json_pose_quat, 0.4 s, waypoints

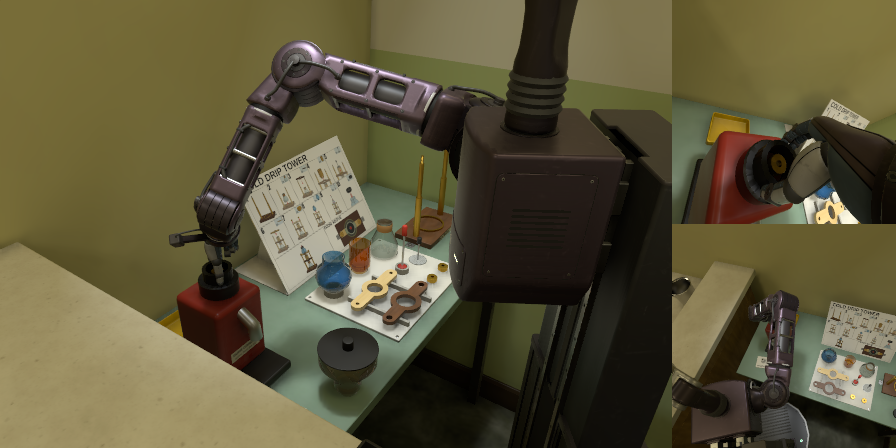R 529 -206 250, -1 0 -100, 36 -93 0, 51, tips 13 8 105, 20 71 105, 5 71 105, -8 34 52, -17 33 47. Base. Camera 241 658 860, 6 -86 -50, -100 -7 0
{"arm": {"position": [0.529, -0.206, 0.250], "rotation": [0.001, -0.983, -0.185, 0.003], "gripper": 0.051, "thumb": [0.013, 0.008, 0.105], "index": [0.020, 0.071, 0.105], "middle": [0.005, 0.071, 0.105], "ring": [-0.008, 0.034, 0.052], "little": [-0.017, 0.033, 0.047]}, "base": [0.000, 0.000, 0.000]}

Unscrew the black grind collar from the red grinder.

{"arm": {"position": [0.529, -0.205, 0.250], "rotation": [0.004, -0.805, -0.593, 0.001], "gripper": 0.036, "thumb": [0.014, 0.031, 0.101], "index": [0.019, 0.059, 0.104], "middle": [0.005, 0.060, 0.103], "ring": [-0.008, 0.034, 0.049], "little": [-0.018, 0.034, 0.044]}}
